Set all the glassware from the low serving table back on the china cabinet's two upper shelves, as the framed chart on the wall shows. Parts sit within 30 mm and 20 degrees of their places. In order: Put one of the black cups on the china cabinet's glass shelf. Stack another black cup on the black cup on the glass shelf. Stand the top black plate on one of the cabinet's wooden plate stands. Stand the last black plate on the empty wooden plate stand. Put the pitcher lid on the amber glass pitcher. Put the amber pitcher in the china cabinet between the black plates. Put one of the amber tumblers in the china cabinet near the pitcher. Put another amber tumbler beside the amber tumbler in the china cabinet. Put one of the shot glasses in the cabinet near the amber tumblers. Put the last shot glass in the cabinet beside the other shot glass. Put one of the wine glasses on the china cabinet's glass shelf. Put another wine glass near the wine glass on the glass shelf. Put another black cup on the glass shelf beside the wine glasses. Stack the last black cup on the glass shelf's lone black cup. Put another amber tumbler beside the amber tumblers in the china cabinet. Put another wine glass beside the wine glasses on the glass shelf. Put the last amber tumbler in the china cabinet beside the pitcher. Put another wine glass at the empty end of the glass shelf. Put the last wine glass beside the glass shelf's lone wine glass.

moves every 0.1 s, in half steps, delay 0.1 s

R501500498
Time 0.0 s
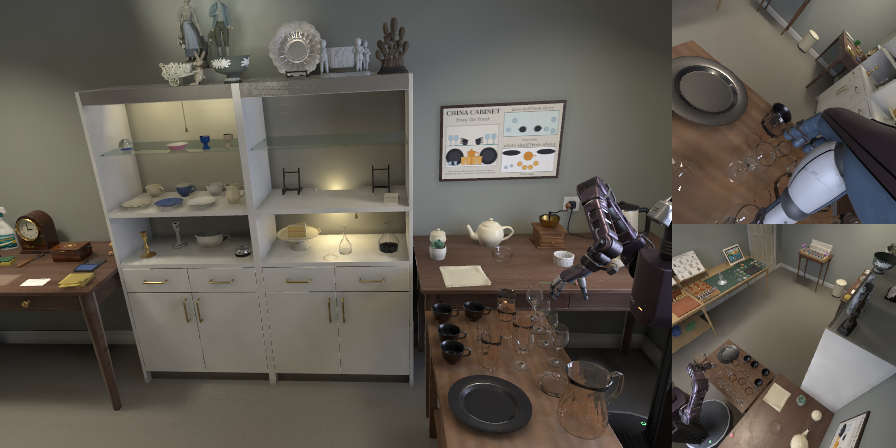C520 R683701586500600500402500518081t513490603i518589604m503590605r489590602l476588586e722629642

B496498501
B489495503
B483492504
B486494503
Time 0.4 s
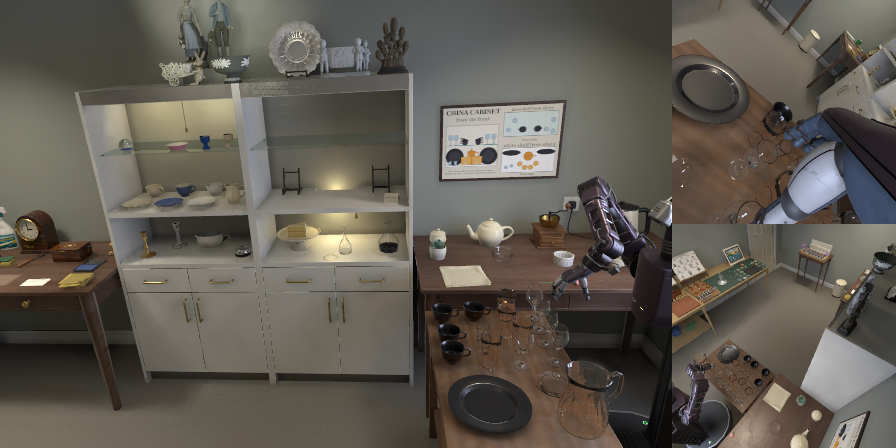C520 R685701586500600500402500518081t513490603i518589604m503590605r489590602l476588586e724629643

hold
hold
hold
hold
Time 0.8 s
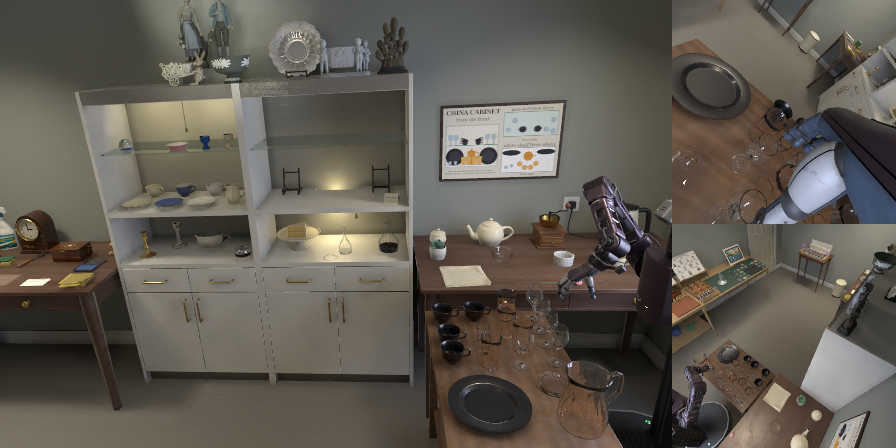C520 R688701586500600500401500517081t513490603i518589604m503590605r489590602l476588586e727629643

hold
hold
hold
hold
Rt500499500i500501500
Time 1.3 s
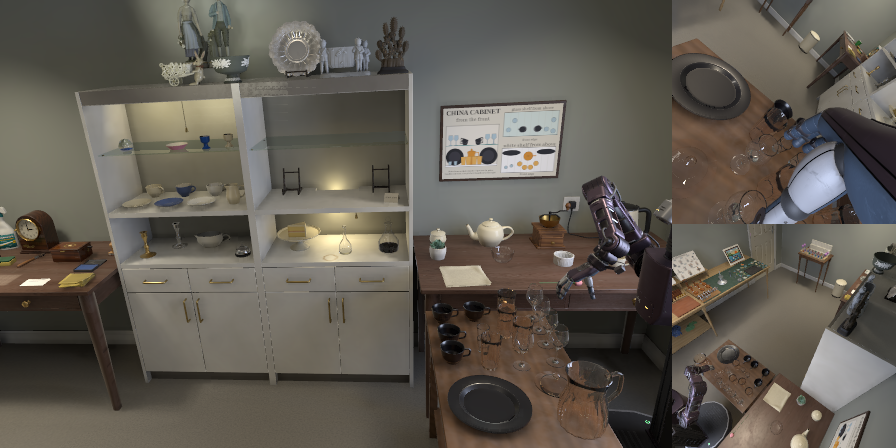C520 R688701586500600500401500517081t513490603i518589604m503590605r489590602l476588586e727629643

Rt500494498i500507497m500504498r500502499
Rt499487493i500511494m500511494r500508496l500504497
Rt500483488i500517489m500514491r500515491l499508494
Rt499485488i500516488m500514490r500516489l498514488
Rl498515486
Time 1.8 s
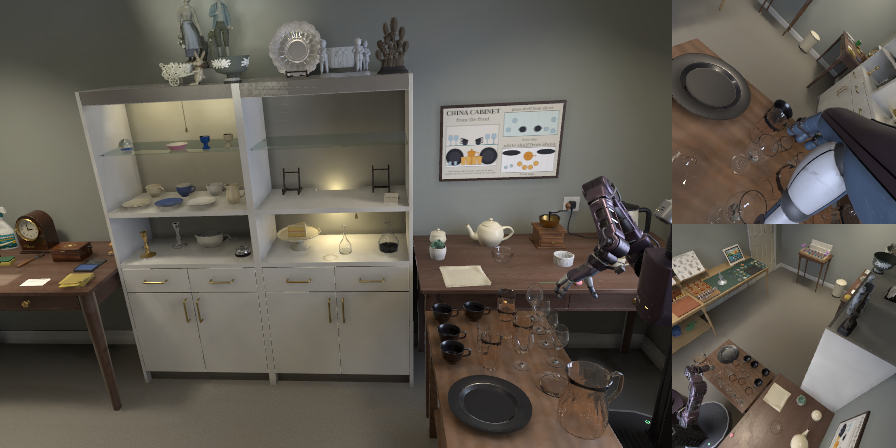C520 R688701586500600500401500517081t512478598i518598600m503599600r489597598l477590584e727629643

Rt501496496i500504495m500508494r500507494
Rt501498498i500503496r500504496
Rl499502497
R490500508499498502500t500502502i500498501m500499501r500498502l501499502
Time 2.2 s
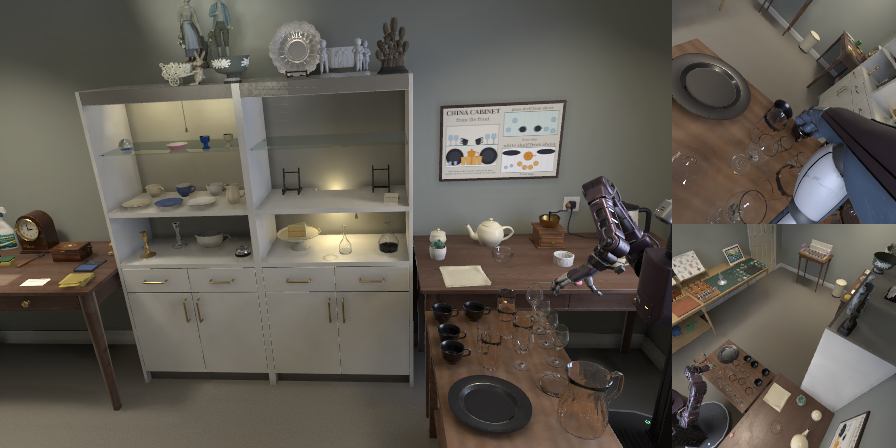C520 R688701586500600500401500517081t513469589i518609591m503610592r489609589l474604571e727629643

R475500527500492504500t500506504i500494504m500496502
R451502552499484506500t500502502i500496504m500495504r500496503l501496505
R432504576498478508500t500507506i500496503m500495504r500495504l501496504
R420508597497474510500t500508507i500490508m500489509r500488509l501490509e497546612
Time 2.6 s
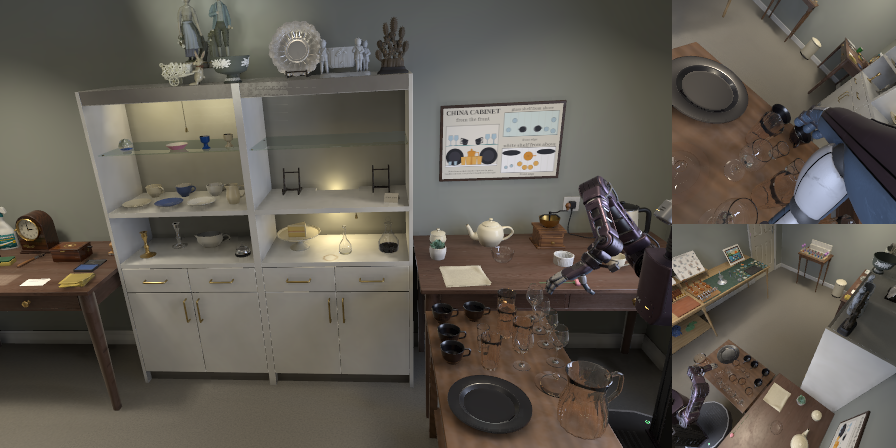C520 R684701591498600499401498512081t513473592i518605593m503607593r489608591l475602573e726631649

R421514611497472512500t500509506i500488508m500488508r500488508l501490509e509554619
R427518620496472514500t500507504i500488508m500487508r500487508l501490508e518564622
R438522626497472512500t500505503i500487506m500487505r500487504l501490507e529570619
R451528631497472512500t500505503i500486504m500488503r500488503l500489506e541576615
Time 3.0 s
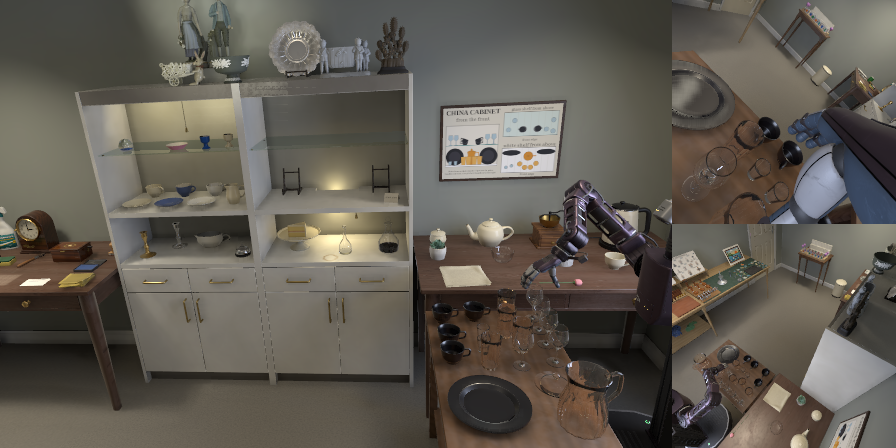C520 R668703612491600496401491493081t513481599i518595601m503595603r489595600l476592583e727642673

R467536634496472514500t500505503i500487502m500488501r500489501l500491505e553596615
R484542634496470514500t500506503i500488500m500488500r500487500l500492504e565608610
R498546638496468514500t500511503i500489500m500489500r500489500l500497501e576612596
R500546637496468514500t500512502i500489500m500488500r500489500l500490502e576604575
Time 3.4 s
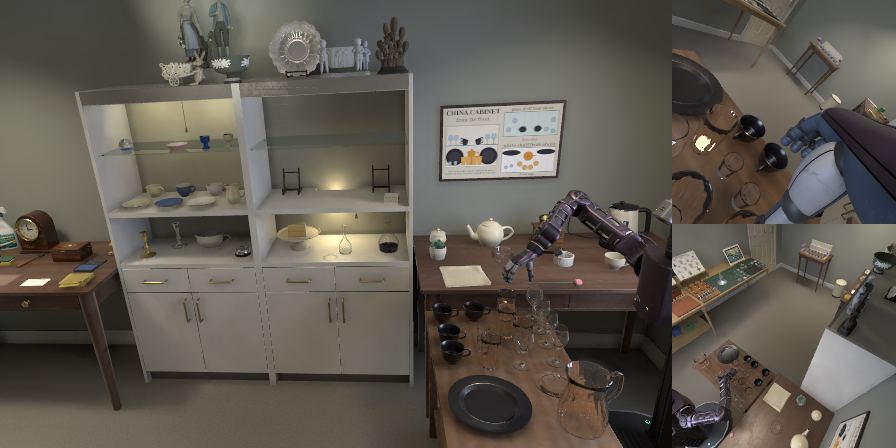C520 R660710639484598490405482474079t513487602i518578605m503580605r489580602l477580590e737660696

R495546634498466515500t500510501i500494500m500495500r500495500l500493501e561608554
R486542631498466515500t500512500i500495500m500495500r500495500l500495500e540604535
R475540634498464515500t500512500m500496500r500496500l500500499e513588517
R467542631498464515500t500511500l499502498
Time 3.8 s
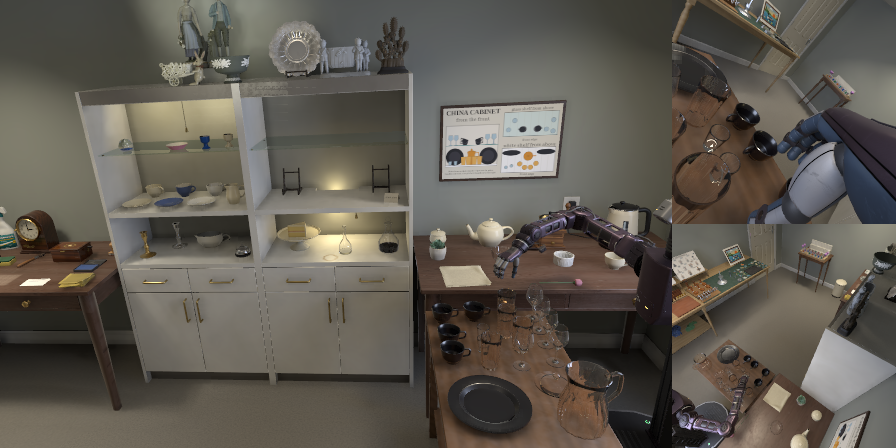C520 R658719666478596483415473454056t513501605i518568605m503570605r489570602l477569593e749681707

R460550616498468515500i500495499m500497499l499500498
R459564590497474512500t500504500i500499500m500499500l499502498
R461582547499484509500t501511498i500494499m500496499l500500499
R469590510500492504500t500501500i500502500m500500501e452564472
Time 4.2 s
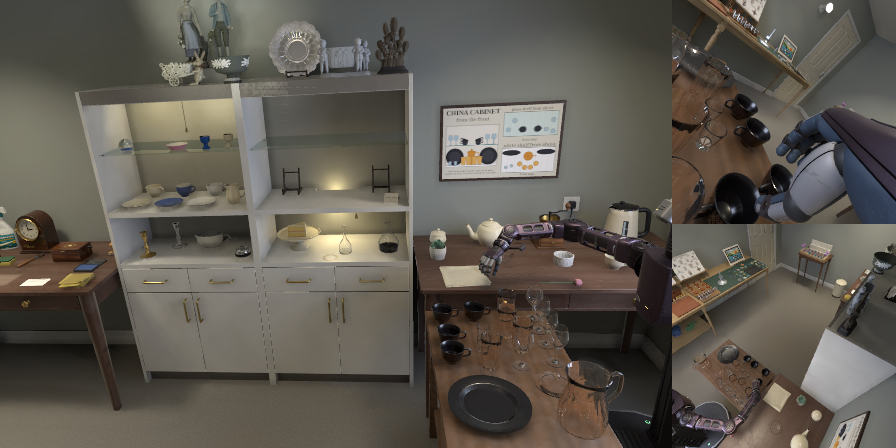C520 R651729689474593475430464438041t513512605i518564605m503566605r489567602l477568592e742693706

R479576492i500502500m500501500e471554478
R488554488
R495524492
R499506495502500501500
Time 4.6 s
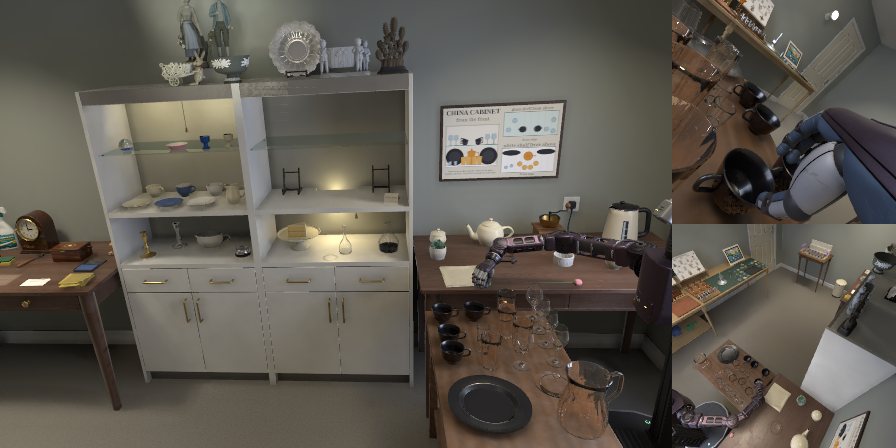C520 R646744690473593473433462436040t513513605i518565605m503566605r489567602l477569591e734703701

R501498498
hold
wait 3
R502496497
hold
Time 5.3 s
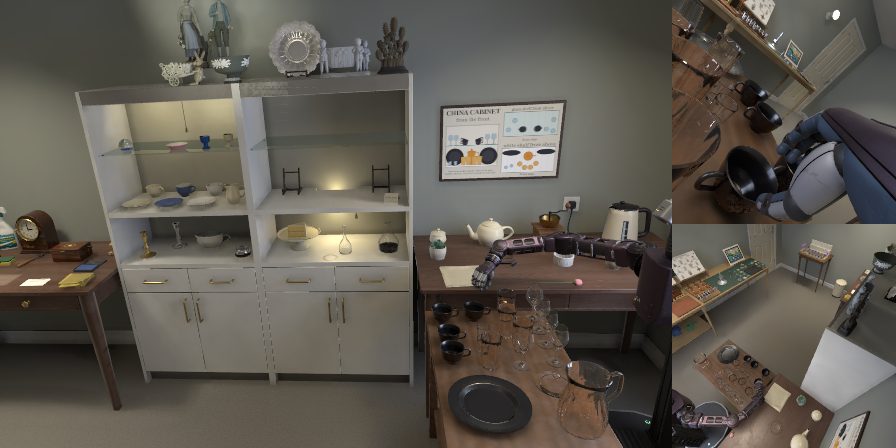C520 R646745690473593474433463436041t513513605i518566605m503566605r489567602l477569591e734704701

R502496497
hold
hold
R500520496
R497540494
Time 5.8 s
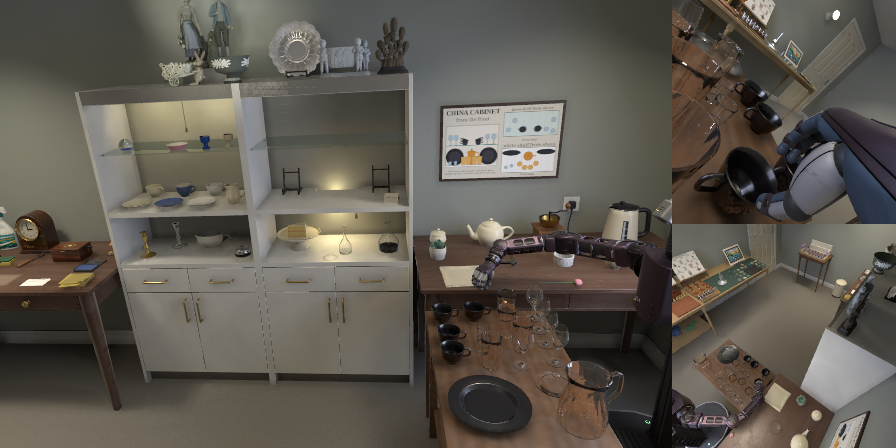C520 R646745690473593474433463436041t513513605i518566605m503566605r489567602l477569591e734704701

R494556490
R493558489t500505500i500495500m500495500r500495500l500494500
R494556490
R495548492t500505500m500495500r500495500l500494500
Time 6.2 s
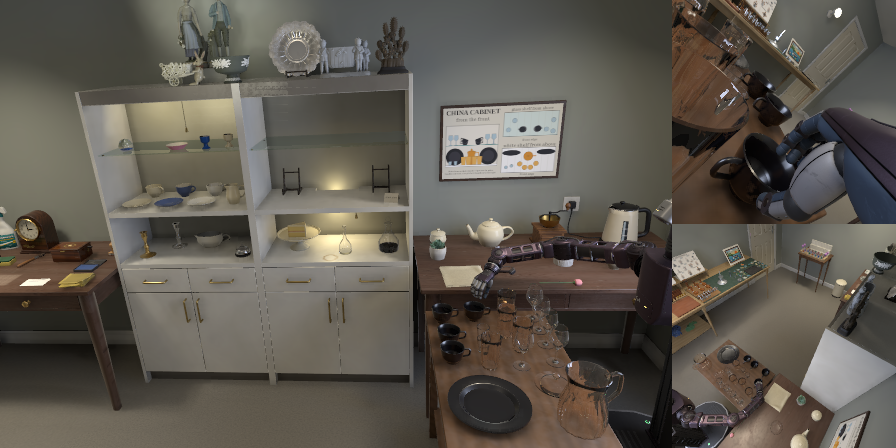C520 R645756688473593474433462436037t513515605i518564605m503564605r489564602l477566592e732709699

R495540492t500505500i500496500m500495500r500495500l500494500e486532480
R495532492t500504500i500496500m500495500r500495500l500495500e488530481
R499520495t500504500i500496500m500495500r500495500l500495500e491522488
Rt500505500i500496500m500495500r500495500l500495500
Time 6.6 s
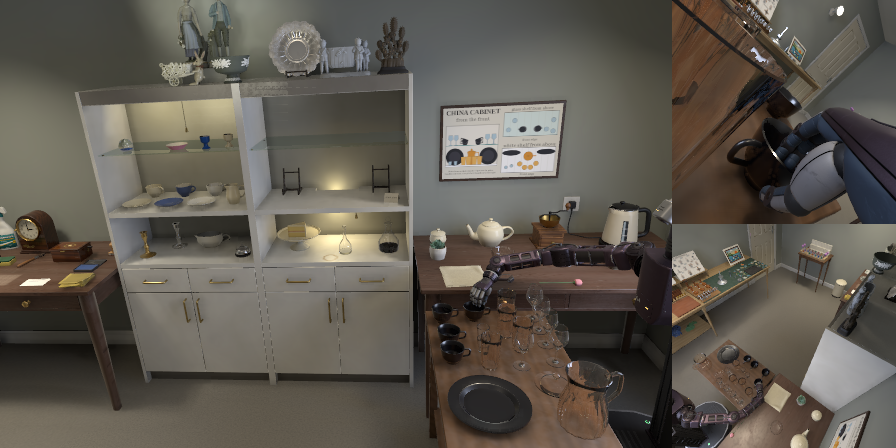C520 R643764687473593474433462436026t513520605i518558605m503558605r490558602l477559592e729715695

R502502497t500505500i500496500m500495500r500495500l500495500
Rt500505500i500496500m500495500r500494500l501495500
Rt500505500i500496500m500495500r500494500l501495500
Rt500505500i500496500m500495500r500494500l501495500
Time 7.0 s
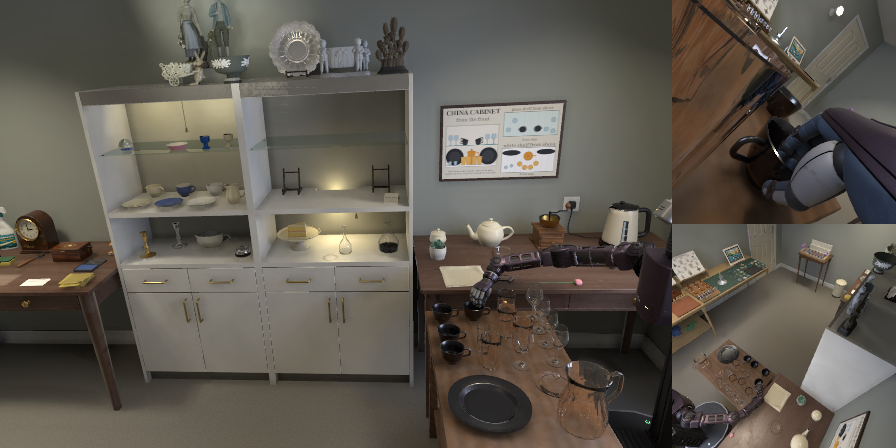C520 R643764687472593474433462436015t513526605i518554605m503552605r489552602l476555592e729716694

Rt500505500i500496500m500495500r500494500l501495500
Rt500505500i500496500m500495500r500494500l501495500
Rt500505500i500496500m500495500r500495500l502495500
Rt500505500i500496500m500495500l502495500
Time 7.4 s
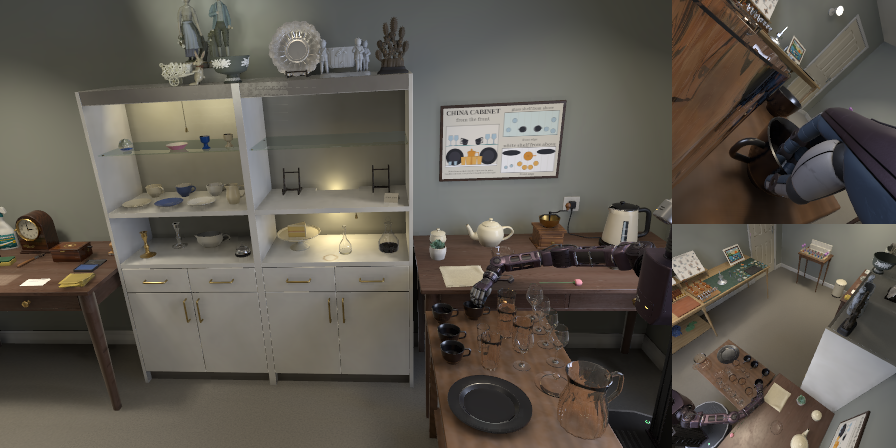C520 R643764687472593474433462436004t513531605i518549605m503546605r489545603l475549592e729716694

Rt500502500i500495500r500499499l502496500
Rt501513495i500494498m500498498r500498499l501500500
Rt502525488i499489495m501496497r501496498l500499500
Rt504534480i499484491m501493495
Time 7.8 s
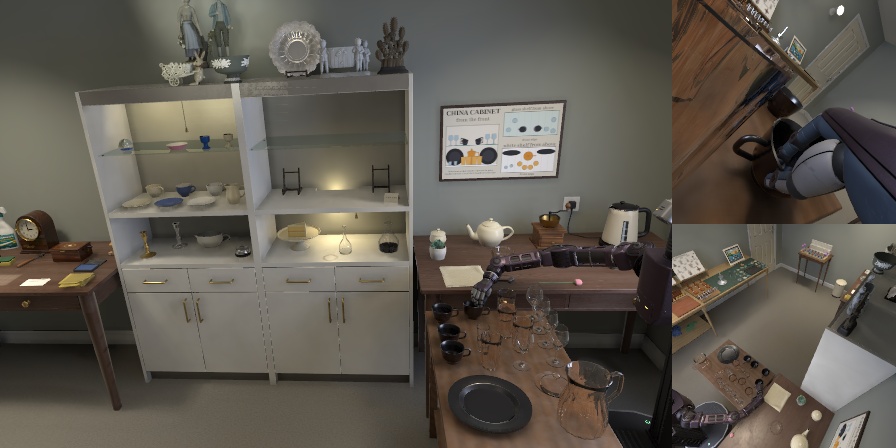C520 R644765687473593474433463436000t514533605i518547606m503543605r489543602l477545592e729716694

Rt502528484i499485492m501494496
Rt501526486i500483492m500493496l500498500
Rt501524487i501482492
R501486498t500524487
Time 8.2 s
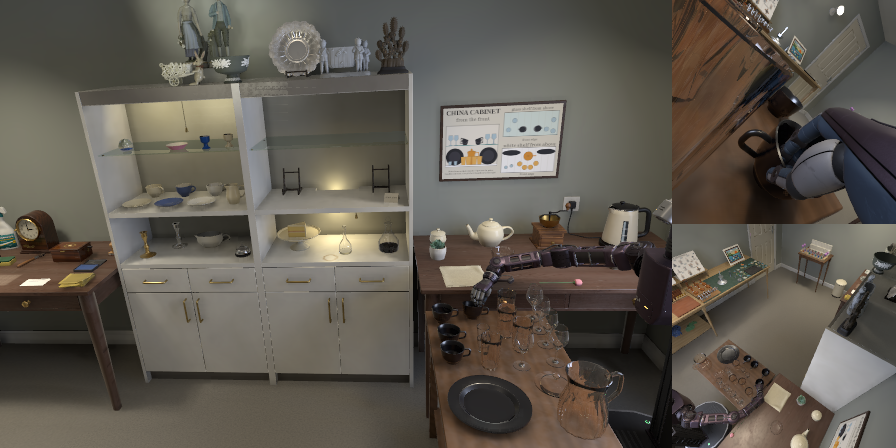C520 R643765687473593474433462436000t515536604i518548605m504542604r490541602l476544592e729716694

R501462498
R501430498t499526486m500494497l499498499
R503404499l501497499
R503386499t499527485r500496498
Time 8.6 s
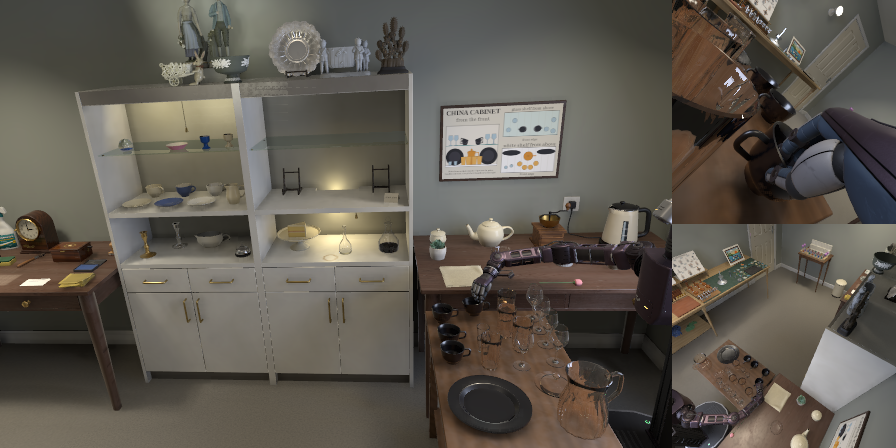C520 R643756687473593474433463436000t516536604i519548605m503542604r490542602l476542591e730713696

R503378499t500529483i497481491m501492496r500495497e510438522
R503376495t499529483
R507374492499506502500
R515374486500514504500
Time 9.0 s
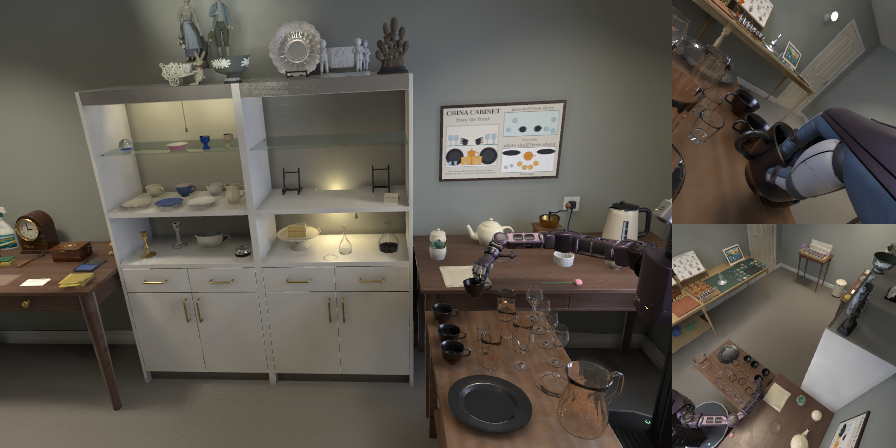C520 R643733687473593474433463436000t516536604i519548605m503542605r489542602l477541591e733702701

R524368479499526506500
R532364470499532509500
R535362465499538509500e563442523
R536366463499538509500e554442515
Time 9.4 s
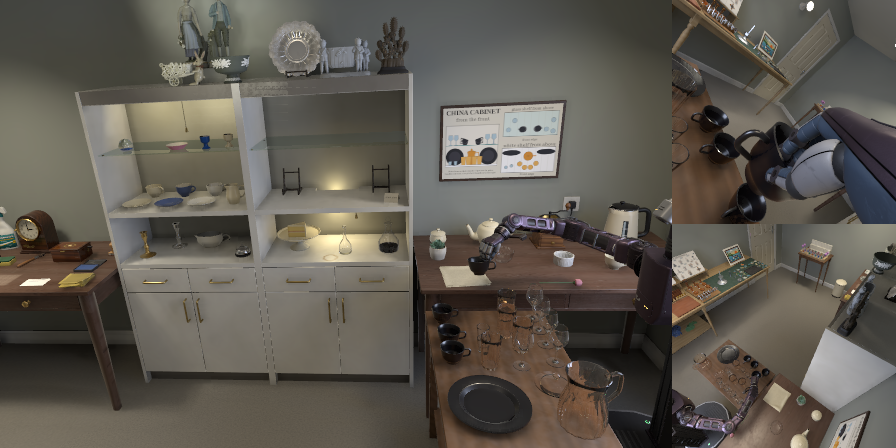C520 R648707683465592480424460449000t515536604i519548605m503542605r489542602l477541591e743692706

R536364463497538510500t498529483i498480490r502495498
R536366463497538510500
R535366465498540511500
R535366465499540509500t498528484
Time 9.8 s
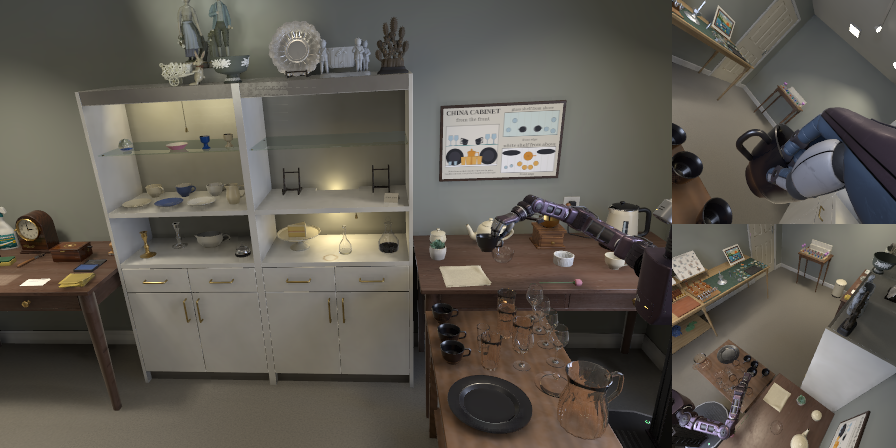C520 R654680677455589491416455471000t515536604i516548605m503542605r490541602l477541591e750681708

R536366463499540509500
R534372462499538509500e485430475
R532384465499534509500e487428471
R529404471500528507500e495430469
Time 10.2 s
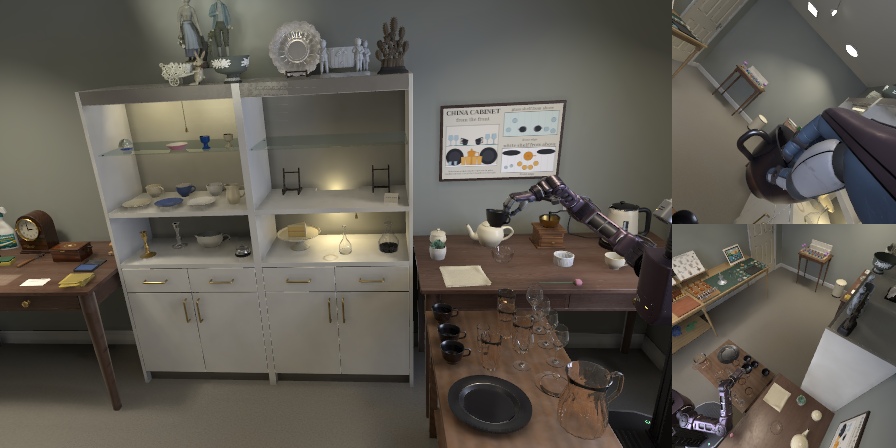C520 R661655670449586503414449494000t515536604i516548605m503542605r490541602l477541591e748669704

R522428478500522504500e502442473
R513456487500514504500e506460482
Rt497527485i500479490m501493496r500496498
R502494497
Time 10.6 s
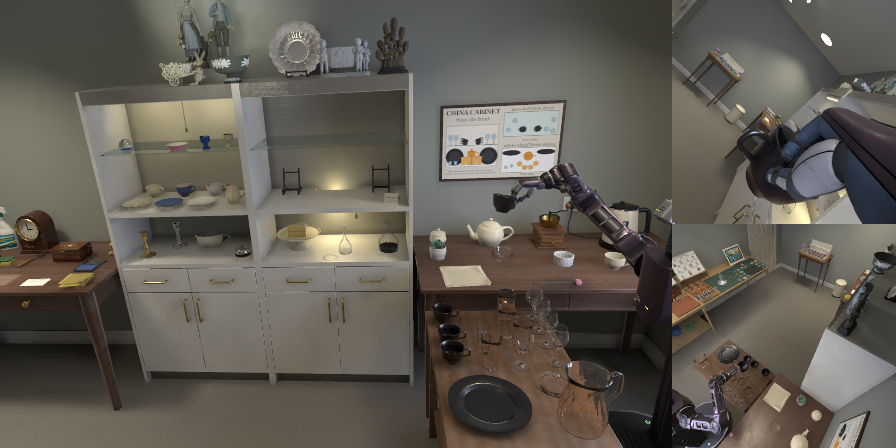C520 R665642667447584510416446506000t515536604i516548605m504542605r490541602l477541591e748657699

hold
hold
hold
hold
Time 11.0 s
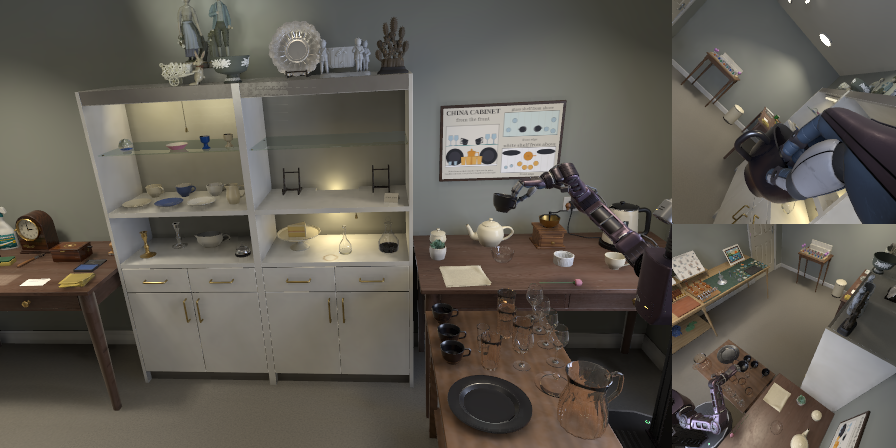C520 R665642667447584510416446506000t515536604i518548605m505542605r490542602l477541591e748656699

R500500496
hold
R500500496
Rt496528484i499480490m499494497r501494497
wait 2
R501496498
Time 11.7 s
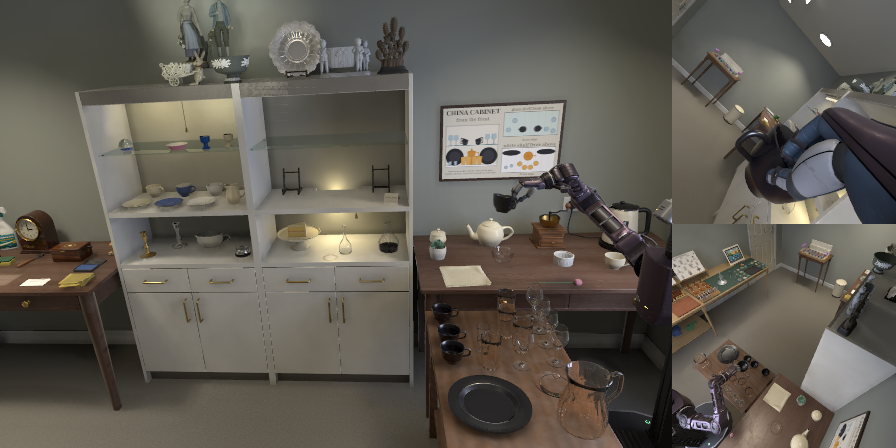C520 R664642667447584510416446505000t514536604i516548605m504542605r489541602l477541591e748657699

R501488498e501490498
R502478497e501478498
R502466497e500466500
R502456497e500458500
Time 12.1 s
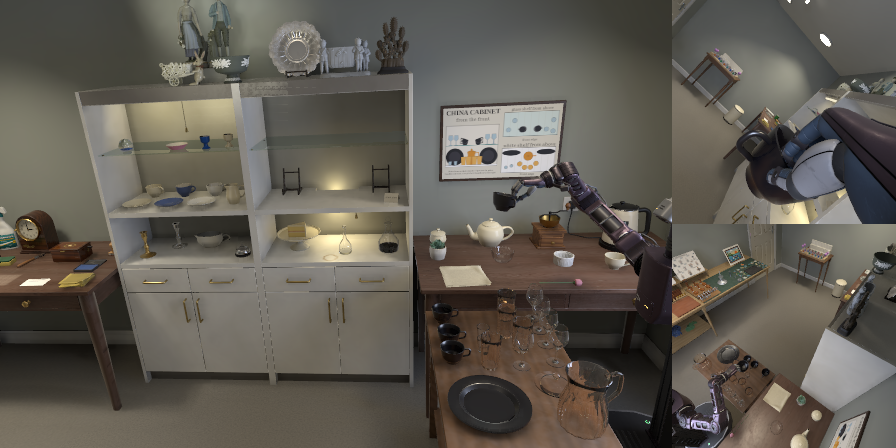C520 R664640667447584510416446506000t514536604i516548605m504542605r489541602l477541591e748655699

R501448498e499452497
R501444498e498452496
R501448498t496527485e497454498
R502454497e500456500
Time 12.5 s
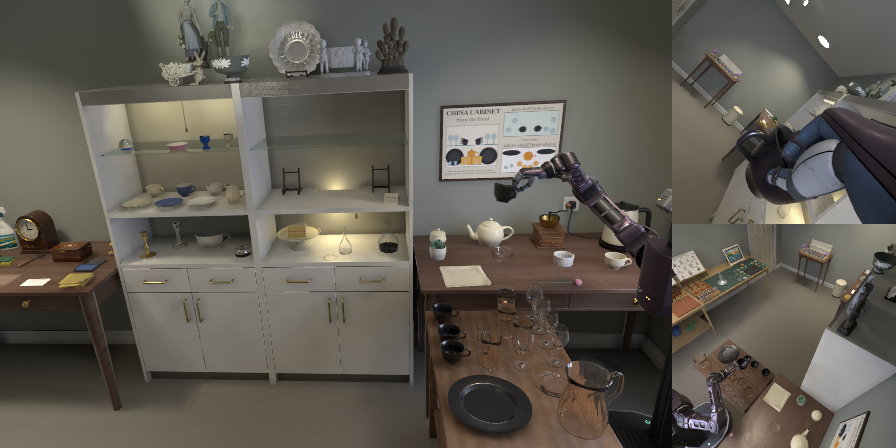C520 R664630667447584510416446505000t514536604i516548605m504542605r489541602l477541591e748646698

R502456497e500456500
R502458497t495527485i500479489e500456500
R502456497e500456500
R501456498e500456500
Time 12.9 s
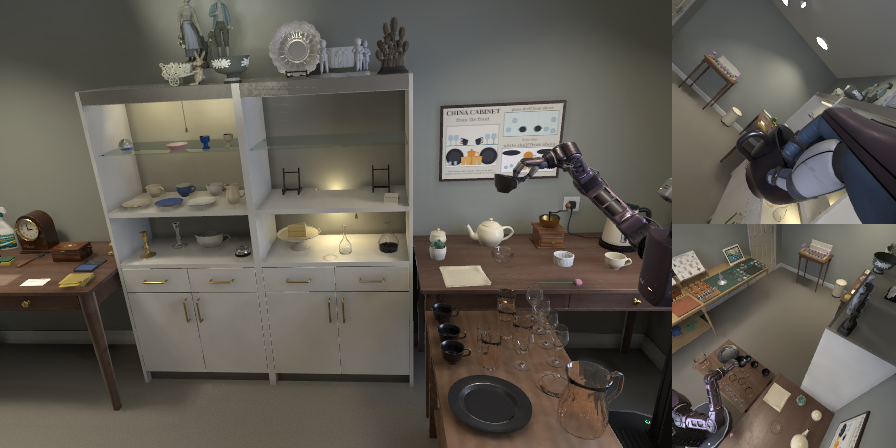C520 R664621667447584510416446505000t514536604i516548605m504542605r489541602l477541591e748637698

R501452498i499480491e500454500
R501452498e500454500
R502454497e500454500
R500454496i500480490r502493496e500454500
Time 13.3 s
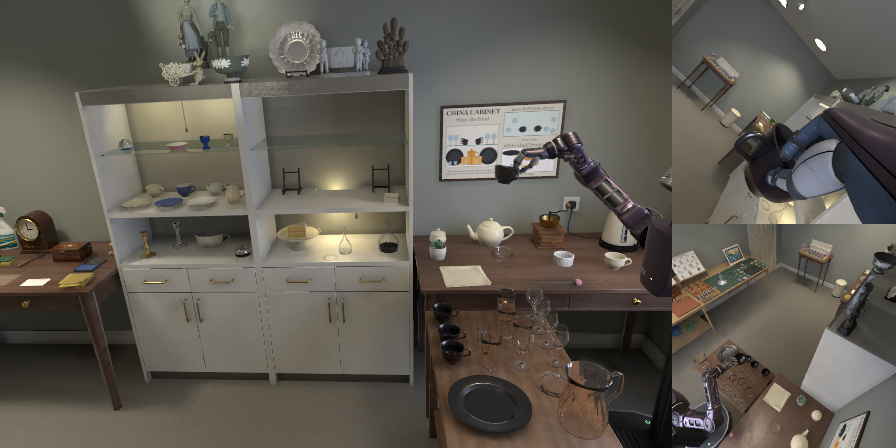C520 R664612667447584510416446506000t513535604i517547606m504542605r489542602l477541591e748628698

R500454496e500454500
R502454497e500456500
R502456497e500458500
R501458498i500480489r500495497e500458500
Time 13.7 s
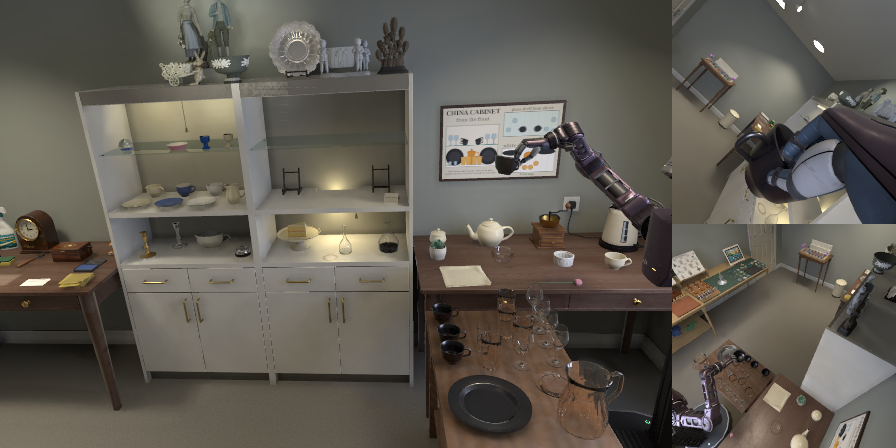C520 R664603667447584510416446506000t513535604i516547605m504542605r490542602l477541591e748619698

R501456498e500458500
R502454497e500458500
R502456497e500458500
R502460497i499481490r501493496e501458503
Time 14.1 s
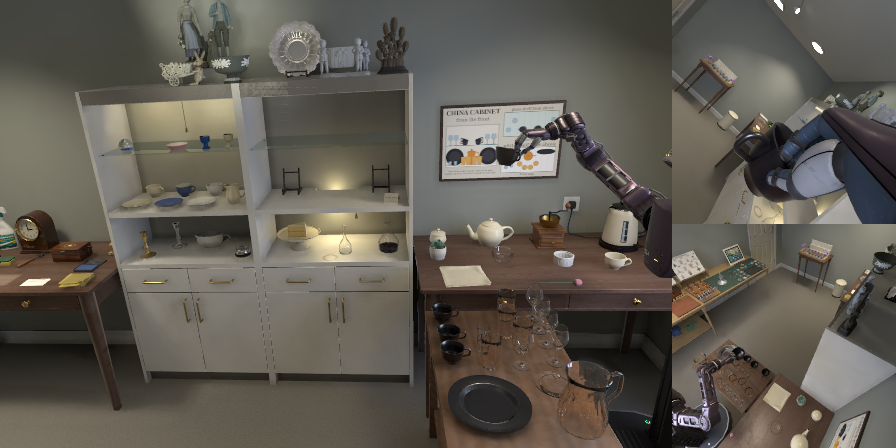C520 R664595667447584510416446506000t513535604i517547605m504542605r489542602l477541591e748611698

R502466497e502460504
R502474497e502470504
R501486498
hold
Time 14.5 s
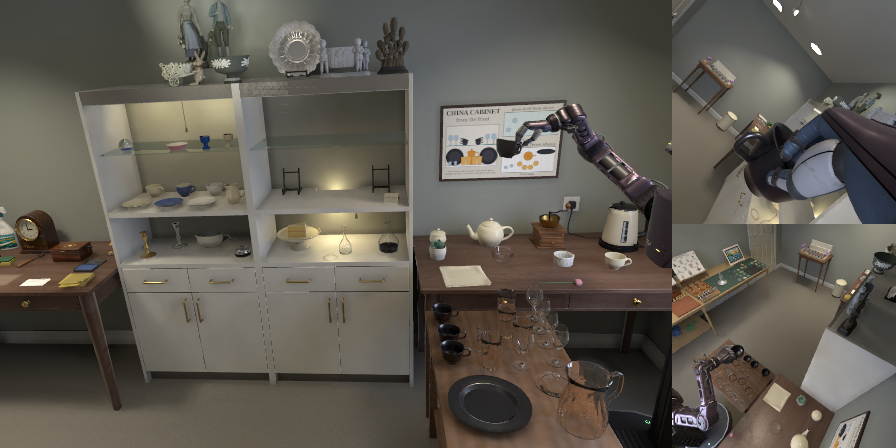C520 R664588667447584510416446506000t513535604i517547605m504542605r489542602l477541591e748603699

hold
R500496496
hold
hold
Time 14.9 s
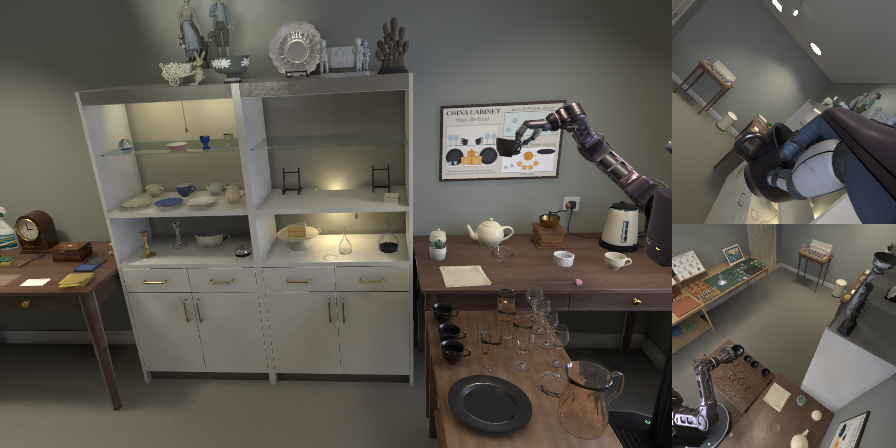C520 R664588667447584510416446505000t513535604i517547605m504542605r489542602l477541591e748603699

hold
B500504500
B499510500
B499517500
B499522500
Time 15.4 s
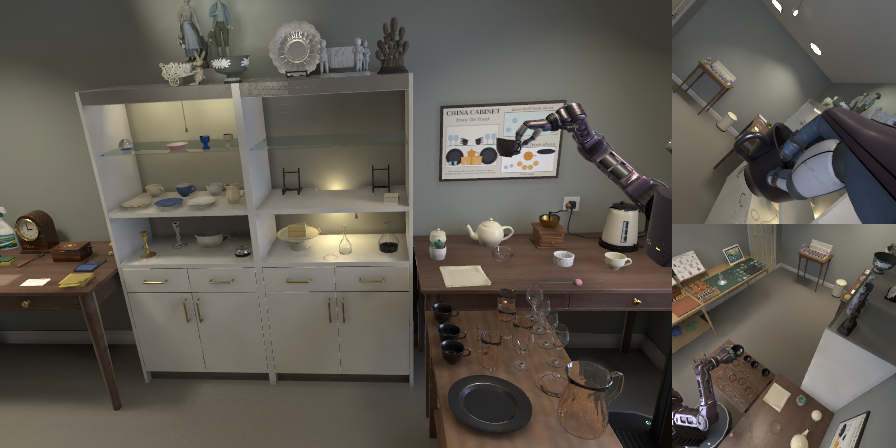C520 R664588666447584510416446506000t513535604i517547605m504542605r489542602l477541591e748603697

B499529500
Rt495527485r502492496l501499500 B498535500
B497540500
B497545500
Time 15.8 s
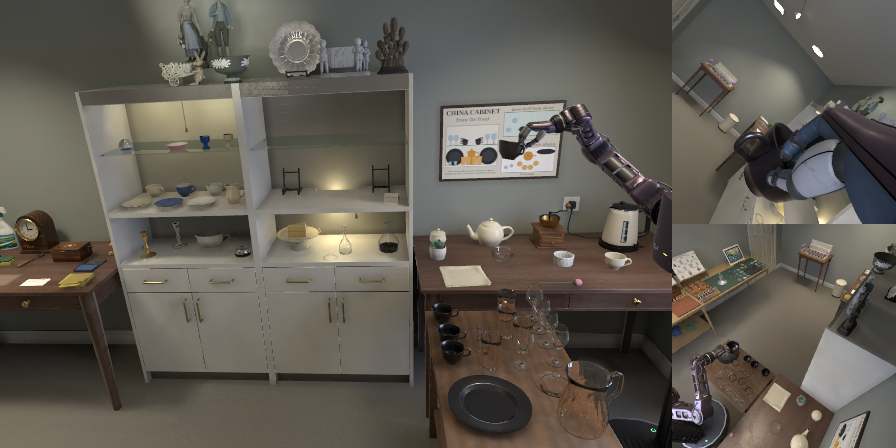C520 R663588654447584510416446505000t513535604i517547605m504542605r489542602l477541591e746602685

B497550500
B497554500
B497559500
B497563500
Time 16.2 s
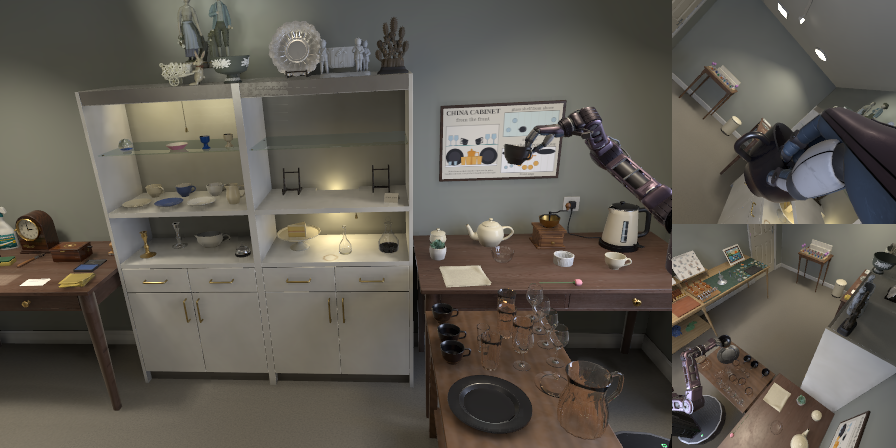C520 R661588633447584510416446505000t513535604i517547605m504542605r488542602l478540591e744602665

B496566499
B496568500
B496571500
Rm500495497r503491496 B496573500
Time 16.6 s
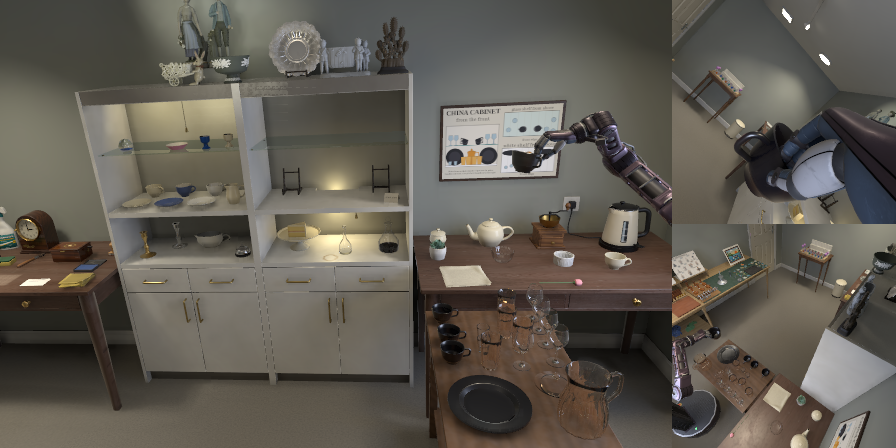C520 R657588606447584510416446506000t513535604i517547605m504542605r488542602l478540591e741603637

B495574500
B495575500
Rr501492496 B496575500
B496575500
